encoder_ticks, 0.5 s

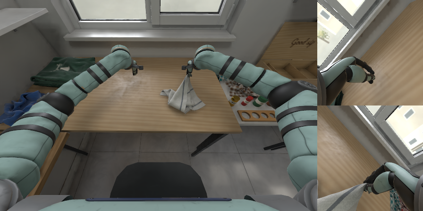R joints 73 49 -62 85 68 -77 79, 644 -179 972, 8 0 -100, 100 -2 8, 0, tips 8 30 105, 18 39 105, 4 46 106. L joints 66 36 -45 80 62 -87 73, 651 141 968, 7 0 -100, -100 1 -7, 0, tips 13 -44 103, 18 -55 105, 3 -38 103. Torso joints 265. Base. Head 0 49. Camera 125 0 1381, 58 0 -82, 0 -100 0
2883,2605,1344,3010,2826,1175,2946,0,8,30,105,18,39,105,4,46,106,2799,2462,1536,2955,2749,1058,2874,0,13,-44,103,18,-55,105,3,-38,103,265,0,0,2048,2047,2603

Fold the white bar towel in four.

2921,2677,1369,3158,2897,1060,3043,0,19,72,80,14,15,88,4,29,97,2777,2489,1543,3031,2764,1014,2917,41,10,-12,105,18,-66,105,3,-66,104,265,0,0,2048,2046,2603
